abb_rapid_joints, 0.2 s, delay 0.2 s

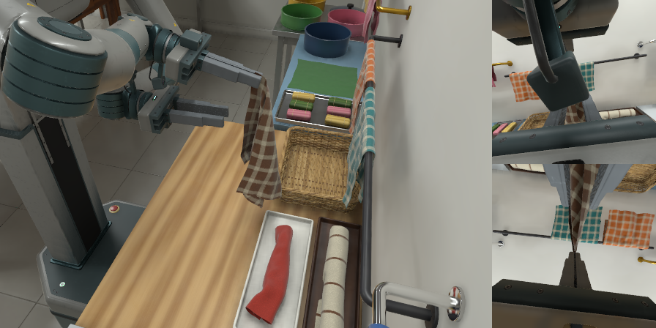R joints 84 33 -115 137 -7 -104 -69, 625 -134 1237, 98 0 -22, 0 100 4, 2. L joints 34 -2 -89 101 -58 -98 78, 553 -137 1136, 100 3 2, 3 -100 0, 30. Torso joints 928. Base. Camera 766 -798 1616, -17 73 -67, 97 25 3
T_ROB_R: MoveAbsJ [84.5,33.0,-114.7,137.2,-7.1,-103.9,-68.9], vmax, fine, tool0;
T_ROB_R: g_MoveTo 1.8;
T_ROB_L: MoveAbsJ [34.4,-1.9,-88.9,101.3,-58.0,-97.6,78.3], vmax, fine, tool0;
T_ROB_L: g_MoveTo 29.8;
Set_torso [928.1];
Set_base [0.0,0.0,0.0];

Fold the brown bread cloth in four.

T_ROB_R: MoveAbsJ [84.0,32.7,-115.5,136.8,-9.4,-104.6,-69.0], vmax, fine, tool0;
T_ROB_R: g_MoveTo 0.0;
T_ROB_L: MoveAbsJ [34.5,-2.4,-88.8,100.8,-58.4,-97.8,78.2], vmax, fine, tool0;
Set_base [0.0,-0.1,0.0];
